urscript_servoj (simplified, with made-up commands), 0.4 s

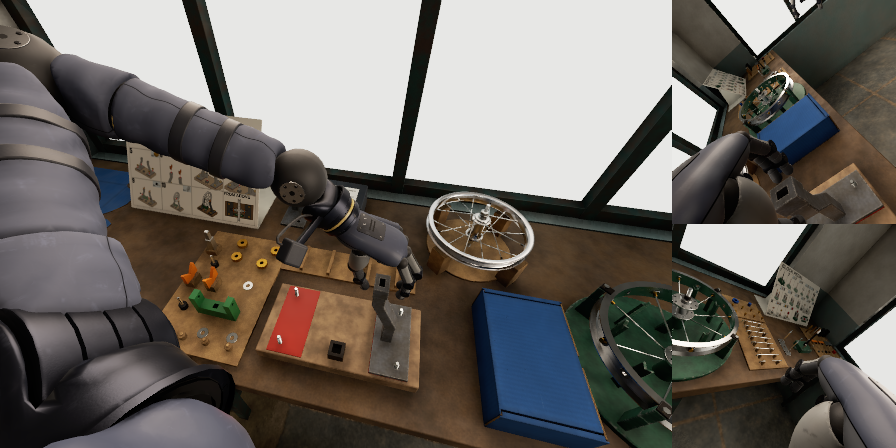R joints 117 135 -101 138 61 -66 28, 304 -520 246, 19 -8 -98, 89 -41 21, 85, tips 15 -3 124, 23 97 125, 6 97 125, -10 40 66, -22 39 59. L joints -50 118 41 136 100 -25 -8, 377 130 220, 5 -12 -99, -36 93 -13, 42, tips 15 -18 125, 24 -75 126, 6 -75 125, -10 -41 62, -22 -40 56. Torso joints 665. Base. Head 34 45. Camera 117 45 628, 58 39 -71, 56 -83 0
right: servoj([2.0443, 2.3597, -1.7548, 2.4032, 1.0701, -1.1565, 0.4962])
right: rq_move(30)
right: set_thumb([0.015, -0.003, 0.124])
right: set_index([0.023, 0.097, 0.125])
right: set_middle([0.006, 0.097, 0.125])
right: set_ring([-0.010, 0.040, 0.066])
right: set_little([-0.022, 0.039, 0.059])
left: servoj([-0.8678, 2.0558, 0.7086, 2.3765, 1.7377, -0.4284, -0.1367])
left: rq_move(143)
left: set_thumb([0.015, -0.018, 0.125])
left: set_index([0.024, -0.075, 0.126])
left: set_middle([0.006, -0.075, 0.125])
left: set_ring([-0.010, -0.041, 0.062])
left: set_little([-0.022, -0.040, 0.056])
set_torso([0.665])
set_base([0.000, 0.000, 0.0000])
set_head([0.5927, 0.7940])

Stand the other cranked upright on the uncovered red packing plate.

right: rq_move(29)
right: set_ring([-0.010, 0.040, 0.065])
right: set_little([-0.021, 0.039, 0.059])
left: servoj([-0.8591, 2.0524, 0.7154, 2.3774, 1.7536, -0.4393, -0.1427])
left: rq_move(144)
left: set_thumb([0.015, -0.019, 0.124])
left: set_index([0.024, -0.076, 0.126])
left: set_middle([0.007, -0.075, 0.125])
left: set_ring([-0.010, -0.040, 0.065])
left: set_little([-0.022, -0.040, 0.058])
